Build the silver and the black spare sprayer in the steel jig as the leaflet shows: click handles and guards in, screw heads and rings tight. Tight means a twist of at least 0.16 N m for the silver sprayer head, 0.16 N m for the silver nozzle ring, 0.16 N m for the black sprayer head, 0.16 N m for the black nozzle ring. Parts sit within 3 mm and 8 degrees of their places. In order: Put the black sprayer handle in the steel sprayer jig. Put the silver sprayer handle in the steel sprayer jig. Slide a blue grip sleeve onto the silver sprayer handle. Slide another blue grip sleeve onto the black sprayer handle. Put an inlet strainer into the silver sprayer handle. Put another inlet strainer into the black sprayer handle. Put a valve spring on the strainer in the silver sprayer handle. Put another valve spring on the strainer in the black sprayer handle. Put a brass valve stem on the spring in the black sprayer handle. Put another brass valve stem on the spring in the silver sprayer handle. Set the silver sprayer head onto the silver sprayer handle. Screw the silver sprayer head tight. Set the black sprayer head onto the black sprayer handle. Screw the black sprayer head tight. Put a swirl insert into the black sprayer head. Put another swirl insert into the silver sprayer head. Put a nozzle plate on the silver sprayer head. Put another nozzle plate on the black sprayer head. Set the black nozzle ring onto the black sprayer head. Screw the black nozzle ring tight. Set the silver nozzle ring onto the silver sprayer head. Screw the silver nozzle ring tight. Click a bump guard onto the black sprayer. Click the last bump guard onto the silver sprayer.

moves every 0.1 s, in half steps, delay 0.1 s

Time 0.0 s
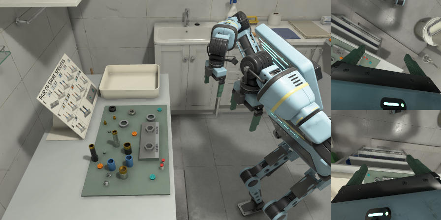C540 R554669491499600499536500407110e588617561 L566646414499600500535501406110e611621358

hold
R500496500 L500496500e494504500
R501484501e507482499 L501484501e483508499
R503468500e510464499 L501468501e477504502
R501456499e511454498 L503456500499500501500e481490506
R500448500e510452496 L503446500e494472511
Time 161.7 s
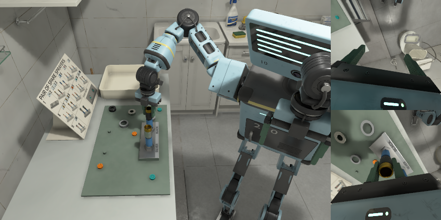C540 R479694472500600499587499450034e522602525 L572617351499600500585501448110e639598337

R496502501500610503500
R496502501500608503500
R496502501501608504500
R494502503501608504500
R494502503501610501500
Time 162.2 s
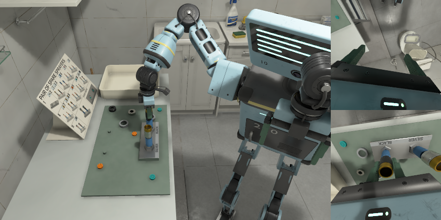C540 R479695472500600498504498400034e521595519 L572616351499600500585501448110e639598337

R494502503501608501500
R494502503503608503500
R494502503501608501500
R494502503500600503500
R494500503503564503500
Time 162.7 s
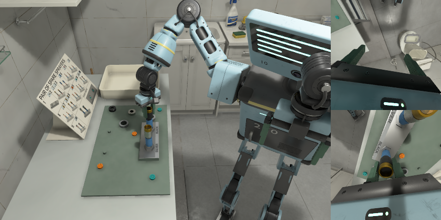C540 R479695472501600498419499442034e521587510 L572616351499600500585501448110e639598337

R494500503501526501500
hold
hold
R496502504501456501510e503526538
R496502504501410501506
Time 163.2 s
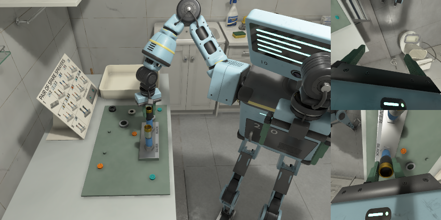C540 R479695472501600499410500455035e520584506 L572617351499600500585501448110e639598337

R499502501500394500500
R500500500500394500500
R501500499501392499500
R500500500503392500500
R500500500500394500500
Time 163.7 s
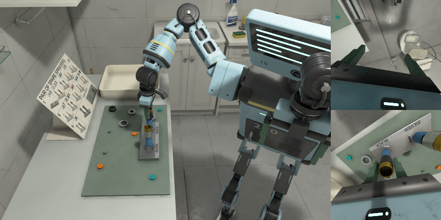C540 R478695473500600499488499401040e521594518 L572616351499600500585501448110e639598337

R501502501500394500500
R500500500501392499500
R500500500501392499500
R500500500501394499500
R500502500501392499500
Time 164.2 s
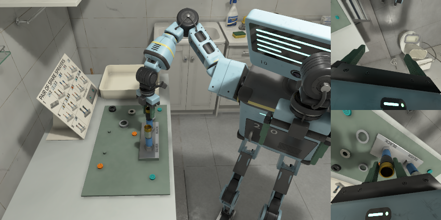C540 R478695473500600499570499429040e522602525 L572616351499600500585501448110e639598337

R500500500500392500500
R500500500500392500500
R503500500501394499500e501526516
R501502501501394499500
R500500500499392499500
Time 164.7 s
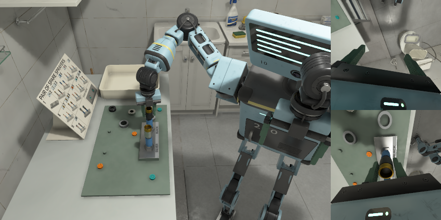C540 R478695473500600499595501530040e522608529 L572617351499600500585501448110e639598337

R500500500499392499500
R500500500500394500500
R500500500500392500500
R500500500500392500500
R500500500501394499500e497520508
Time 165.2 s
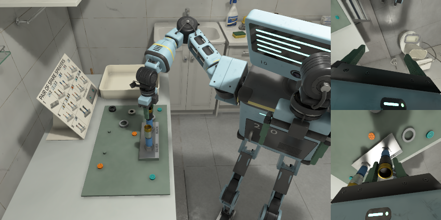C540 R478695473500600498535502594040e522613531 L572616351499600500585501448110e639598337

R500500500501392499500
R500502500500408500490
R500502500500482500500
R500500500500562500500
R498500504501600501500e502488496
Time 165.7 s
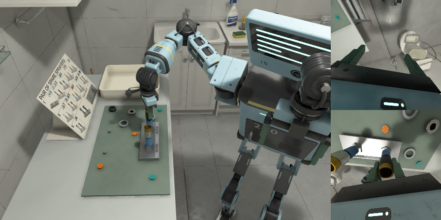C540 R478695472500600499470501595034e521616532 L572617351499600500585501448110e639598337

R500500503501608501500
R498500504501610501495
R498500504501612501500
R498500504501610501500e499484493
R497498503501610501500
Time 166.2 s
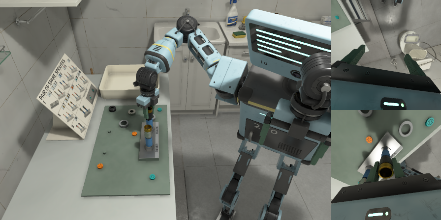C540 R479695472500600498563501577034e522612531 L572617351499600500585501448110e639598337

R497498503501610501500
R498498504501610501500
R498498504501610501500
R497498503501610501500
R497498503501612501500e501480486
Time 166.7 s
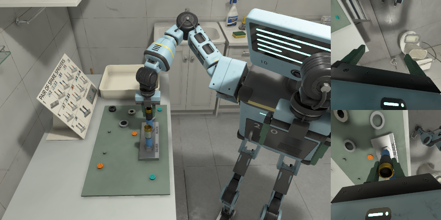C540 R479695472500600498599500489034e521607528 L572617351499600500585501448110e639598337

R497498503501610501500
R497498503501610501500
R497498503501610501500
R497498503501610501500
R497498503501610501500
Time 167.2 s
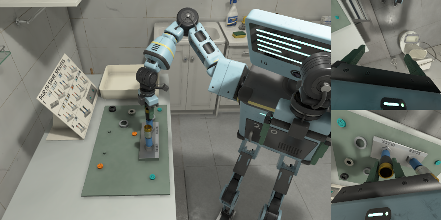C540 R479695472500600498544498410034e521601524 L572616351499600500585501448110e639598337

R497498503501610501500
R497498503501610501500e498470474
R497498503501610501500
R497496503501610501500
R497496503501610501500
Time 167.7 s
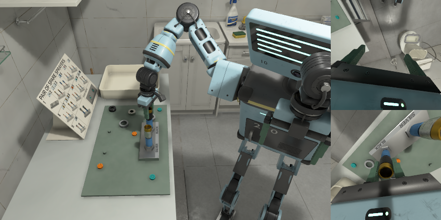C540 R479696472500600498448498414034e521593517 L572616351499600500585501448110e639597337

R497496503501604501500
R496496501501568501500
hold
hold
hold
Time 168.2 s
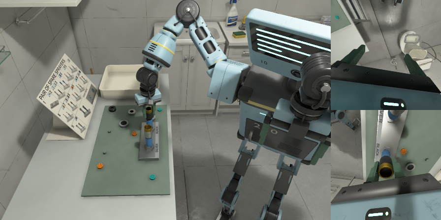C540 R479696472500600498409499458034e520587510 L572617351499600500585501448110e639598337

R497496503501456501510
R497496503501412501506
R499498501503394500500
R500502500501392499500
R500502500501392499500
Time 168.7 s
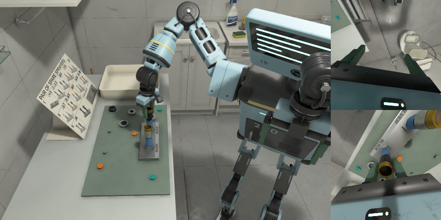C540 R478695473499600499451499413040e521592516 L572616351499600500585501448110e639598337

R500500500501392499500
R501500501501390499500
R501500501501392499500
R500500500500392500500
R500500500500392500500
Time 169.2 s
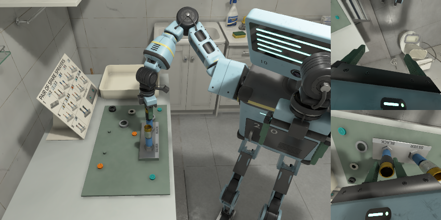C540 R478695473500600499548499412040e521600523 L572616351499600500585501448110e639598337

R500500500501390499500
R501502499501392499500
R500502500500392500500e501528516
R500500500500392500500
R500500500501392499500
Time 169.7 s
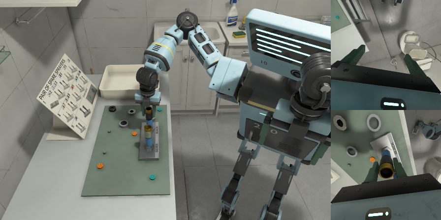C540 R478695473499600499600501494040e521606528 L572617351499600500585501448110e639598337

R500500500501390499500
R500500500501392499500
R500500500500392500500e501522513
R501500501499392499500
R500500500499390499500
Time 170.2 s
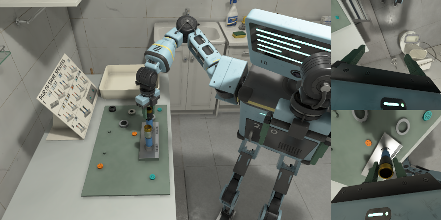C540 R478695473499600499558501582040e521612531 L572616351499600500585501448110e639598337

R500502500501390499500
R500500500500390500500e500518506
R500500500500392500500
R500500500500406500490
R501500499500482500500
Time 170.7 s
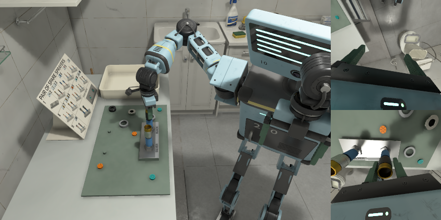C540 R478695473500600499462501593040e522616533 L572617351499600500585501448110e639598337

R500500500500562500500e499496499
R500500503500602500500
R500500503501610501500
R500500503501612501495
R500500503500612500500e502486493
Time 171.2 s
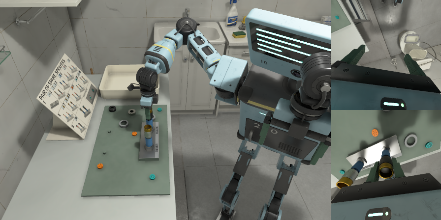C540 R478695472500600499524501597034e521614532 L572617351499600500585501448110e639598337

R500500503501610501500
R500500503501610501500
R499500501501610501500
R497500503501610501500e500482492
R497500503501610501500
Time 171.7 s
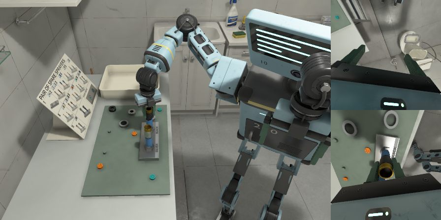C540 R478696472500600499591501541034e521609529 L572616351499600500585501448110e639598337

R497498503501610501500
R497498503501610501500
R497498503501608501500
R497498503501608501500e501478486
R497498503501610501500
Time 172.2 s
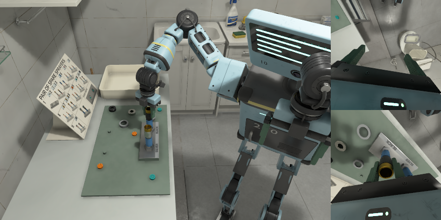C540 R479696472501600498576498436034e521604526 L572617351499600500585501448110e639598337

R497498503501610501500
R497498503503608503500
R497498503503608503500
R497498503501610501500
R497498503501610501500
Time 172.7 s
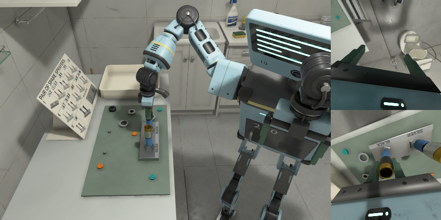C540 R479696472500600498486498401034e521597521 L572616351499600500585501448110e639598337

R497498503501608501500
R497498503501608501500
R497498503501602501500
R497496503501564501500
R497496503501524501500
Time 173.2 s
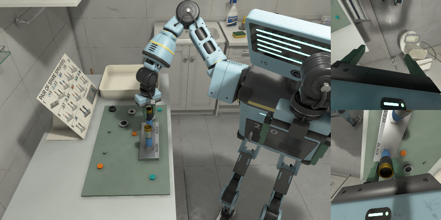C540 R479696472500600498411499455034e520589512 L572617351499600500585501448110e639598337

hold
hold
R497498503501452501510
R497498503501406501506
R499498501503388500500
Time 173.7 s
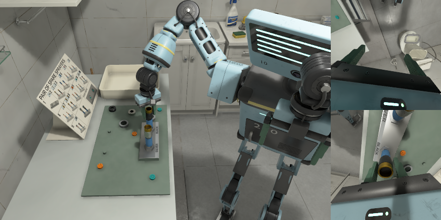C540 R478696473500600498421499439044e520589512 L572617351499600500585501448110e639598337

R500500500503388500500
R500502500501388499500
R500502500501388499500
R500500500501390499500
R500500500501388499500
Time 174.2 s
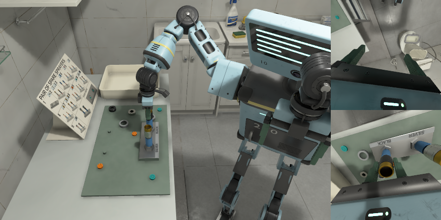C540 R478696473499600499513499401040e521598521 L572617351499600500585501448110e639598337

R500500500500388497500
R500500500499388499500e502530523
R500500500500388500500
R501500501500388500500
R503500500501388499500
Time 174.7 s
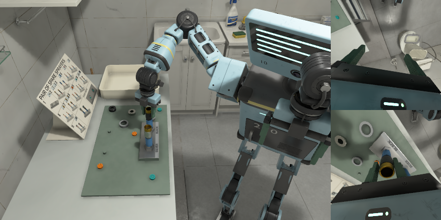C540 R478696473500600499592500461040e521605527 L572616351499600500585501448110e639598337

R500500500501390499500
R500502500500388500500e501522513
R500502500500388500500
R500500500500388500500
R500500500501388499500e500522511
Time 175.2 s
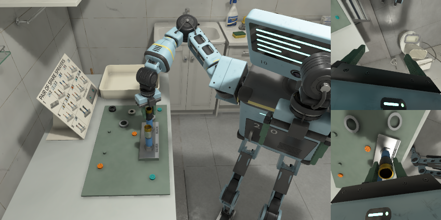C540 R478696473500600499580501560040e521610530 L572617351499600500585501448110e639598337

R500500500501390499500
R500500500500390500500
R500500500500388500500
R500500500500404500490
R500500500500480500500e500506503
